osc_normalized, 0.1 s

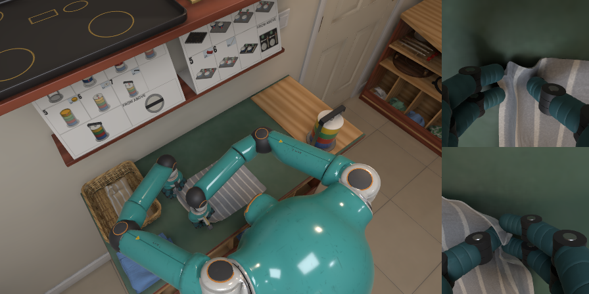R 312 155 41, 0 0 -100, -5 100 0, 0, tips 0 -16 143, 12 -6 143, -12 -6 144. L 500 174 17, 1 0 -100, 10 -100 0, 19, tips 0 19 146, 12 -18 146, -12 -16 146. Base. Camera -70 280 1148, 48 -29 -83, -55 -84 -3

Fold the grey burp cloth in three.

[0.000, 0.000, 0.000, 0.000, 0.000, 0.000, 1.00, 0.000, 0.000, 0.000, 0.000, 0.000, 0.000, 0.000, 0.000, 0.000, 0.000, 0.000, 0.000, 0.000, 0.000, 0.000, 0.83, 0.000, -0.012, 0.001, 0.000, 0.000, 0.000, 0.000, 0.007, 0.000, 0.000, 0.000, 0.000]
